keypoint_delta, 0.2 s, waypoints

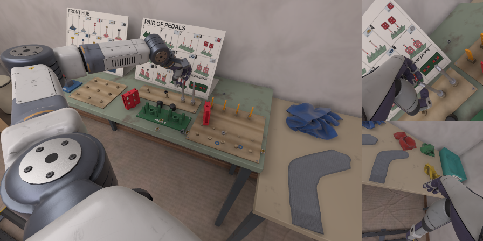R 574 280 -151, 0 100 0, 74 0 68, 96, tips 15 -12 123, 21 106 124, 4 106 125, -13 107 122, -28 104 102. L 8 436 645, 5 100 7, -62 9 -78, 12, tips 17 -28 106, 17 -66 108, 6 -43 74, -10 -40 66, -21 -39 60. Base. Head 47 46. Camera 534, 0 72 70, 100 0 0

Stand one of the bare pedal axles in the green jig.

R500500500t500500500 L500500500505498506495500494t500495500i501505500m500500500r500500499l500500499 B500500500
